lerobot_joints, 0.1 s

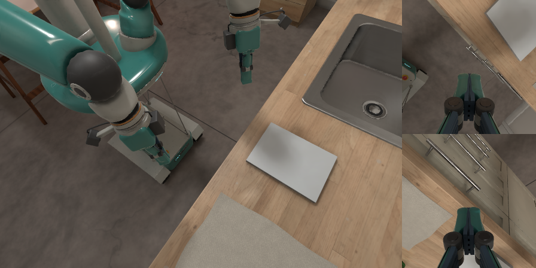R joints -4 26 87 -27 54 -32, 582 -243 1039, 29 -2 -96, -70 68 -22, 0. L joints -19 41 67 -16 60 68, 625 55 1053, 27 -18 -95, 68 -66 32, 0. Torso joints 538. Camera 781 -312 1481, -33 34 -88, 81 59 -7
{"right_j1.pos": -4.0, "right_j2.pos": 26.2, "right_j3.pos": 86.6, "right_j4.pos": -27.0, "right_j5.pos": 54.1, "right_j6.pos": -32.1, "right_grip.pos": 0, "left_j1.pos": -18.6, "left_j2.pos": 41.4, "left_j3.pos": 67.4, "left_j4.pos": -15.7, "left_j5.pos": 60.1, "left_j6.pos": 68.5, "left_grip.pos": 0, "t1.pos": 538.2}

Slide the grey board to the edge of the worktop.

{"right_j1.pos": -4.8, "right_j2.pos": 31.9, "right_j3.pos": 81.9, "right_j4.pos": -27.2, "right_j5.pos": 49.5, "right_j6.pos": -39.4, "right_grip.pos": 0, "left_j1.pos": -16.3, "left_j2.pos": 45.2, "left_j3.pos": 64.5, "left_j4.pos": -16.2, "left_j5.pos": 54.8, "left_j6.pos": 75.9, "left_grip.pos": 0, "t1.pos": 538.2}
